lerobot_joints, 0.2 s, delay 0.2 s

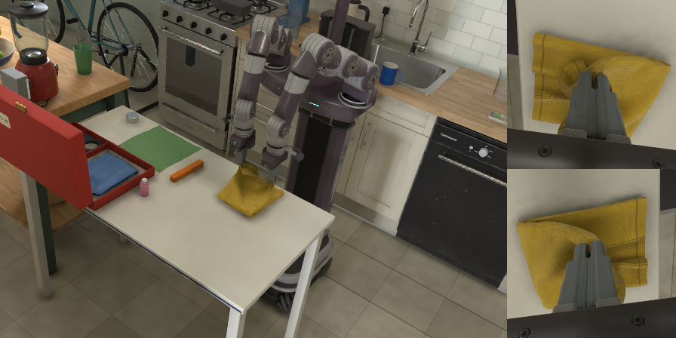R joints -21 65 -16 107 3 28 -72, 445 -34 932, -8 0 -100, -100 0 8, 3. L joints -11 61 -10 110 1 23 -80, 447 111 928, -7 0 -100, 100 0 -7, 4. Torso joints 823. Base. Camera 1801 858 2048, -70 -43 -58, -59 80 12
{"right_j1.pos": -21.3, "right_j2.pos": 65.3, "right_j3.pos": -15.8, "right_j4.pos": 106.5, "right_j5.pos": 2.9, "right_j6.pos": 28.3, "right_j7.pos": -71.6, "right_grip.pos": 3, "left_j1.pos": -11.2, "left_j2.pos": 61.1, "left_j3.pos": -10.2, "left_j4.pos": 109.6, "left_j5.pos": 1.2, "left_j6.pos": 23.2, "left_j7.pos": -80.0, "left_grip.pos": 4, "t1.pos": 822.9, "forward.pos": 0.0, "left.pos": 0.0, "turn_left.pos": 0.0}

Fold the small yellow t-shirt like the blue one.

{"right_j1.pos": -21.8, "right_j2.pos": 67.6, "right_j3.pos": -13.9, "right_j4.pos": 107.1, "right_j5.pos": 5.4, "right_j6.pos": 25.3, "right_j7.pos": -73.4, "right_grip.pos": 0, "left_j1.pos": -11.6, "left_j2.pos": 63.6, "left_j3.pos": -8.1, "left_j4.pos": 109.9, "left_j5.pos": 2.6, "left_j6.pos": 19.9, "left_j7.pos": -80.6, "left_grip.pos": 0, "t1.pos": 822.9, "forward.pos": -0.1, "left.pos": 0.0, "turn_left.pos": 0.0}
